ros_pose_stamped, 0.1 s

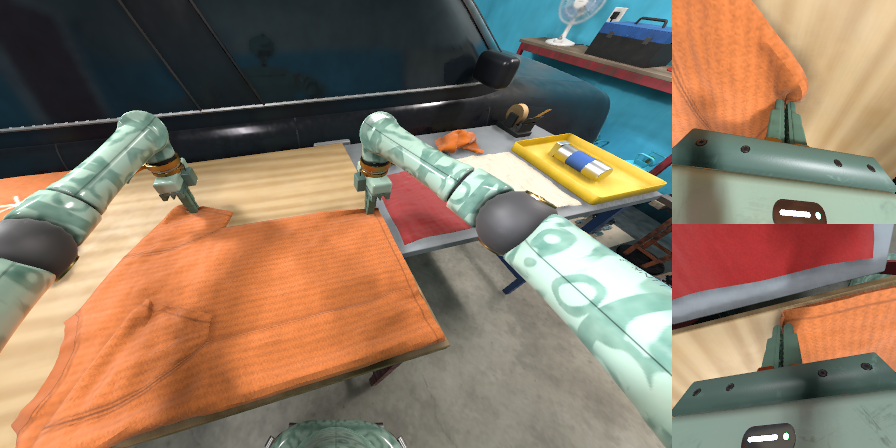R 636 -92 814, -5 -1 -100, -97 -25 5, 2. L 641 396 814, -3 -1 -100, 97 25 -3, 2. Base. Head 0 49. Camera 197 0 1249, 66 0 -75, 0 -100 0
right_pose: {position: {x: 0.6357, y: -0.0918, z: 0.8140}, orientation: {x: 0.790, y: -0.613, z: -0.016, w: 0.019}}
right_gripper: {position: 0.0024}
left_pose: {position: {x: 0.6409, y: 0.3956, z: 0.8140}, orientation: {x: -0.613, y: -0.790, z: 0.014, w: 0.009}}
left_gripper: {position: 0.0025}
base: {forward: 0.0000, left: 0.0000, turn_left: 0.000}
head: {pan: 0.000, tilt: 0.850}

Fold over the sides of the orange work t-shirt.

right_pose: {position: {x: 0.6334, y: -0.0933, z: 0.8114}, orientation: {x: 0.790, y: -0.613, z: -0.016, w: 0.020}}
right_gripper: {position: 0.0005}
left_pose: {position: {x: 0.6389, y: 0.3957, z: 0.8114}, orientation: {x: -0.612, y: -0.791, z: 0.015, w: 0.009}}
left_gripper: {position: 0.0000}
base: {forward: 0.0002, left: 0.0000, turn_left: 0.000}
head: {pan: 0.000, tilt: 0.848}
